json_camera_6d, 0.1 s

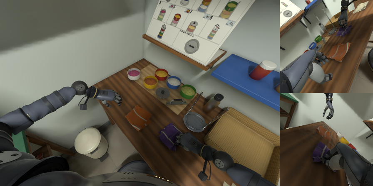R 216 289 633, -22 41 89, -66 -73 17, 0, tips 14 44 124, 22 49 125, 5 47 126, -13 47 122, -28 49 110. L -159 76 681, 18 58 80, -97 23 4, 40, tips 15 -20 125, 21 -75 125, 4 -75 125, -13 -75 122, -28 -77 109. Base. Head 8 52. Camera 696, 0 -62 -79
{"right": {"position": [0.216, 0.289, 0.633], "rotation": [-0.721, 0.544, -0.429, -0.657, -0.734, 0.173], "gripper": 0.000, "thumb": [0.014, 0.044, 0.124], "index": [0.022, 0.049, 0.125], "middle": [0.005, 0.047, 0.126], "ring": [-0.013, 0.047, 0.122], "little": [-0.028, 0.049, 0.110]}, "left": {"position": [-0.159, 0.076, 0.681], "rotation": [0.159, 0.780, -0.605, -0.972, 0.233, 0.045], "gripper": 0.040, "thumb": [0.015, -0.020, 0.125], "index": [0.021, -0.075, 0.125], "middle": [0.004, -0.075, 0.125], "ring": [-0.013, -0.075, 0.122], "little": [-0.028, -0.077, 0.109]}, "base": [0.000, 0.000, 0.000], "head": [0.140, 0.908]}

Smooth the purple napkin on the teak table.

{"right": {"position": [0.215, 0.289, 0.634], "rotation": [-0.721, 0.544, -0.429, -0.657, -0.734, 0.173], "gripper": 0.000, "thumb": [0.016, 0.058, 0.119], "index": [0.020, 0.039, 0.121], "middle": [0.005, 0.042, 0.123], "ring": [-0.013, 0.048, 0.122], "little": [-0.028, 0.049, 0.110]}, "left": {"position": [-0.159, 0.076, 0.681], "rotation": [0.159, 0.780, -0.605, -0.972, 0.233, 0.045], "gripper": 0.040, "thumb": [0.015, -0.020, 0.125], "index": [0.021, -0.075, 0.125], "middle": [0.004, -0.075, 0.125], "ring": [-0.013, -0.075, 0.122], "little": [-0.028, -0.077, 0.109]}, "base": [0.000, 0.000, 0.000], "head": [0.142, 0.908]}
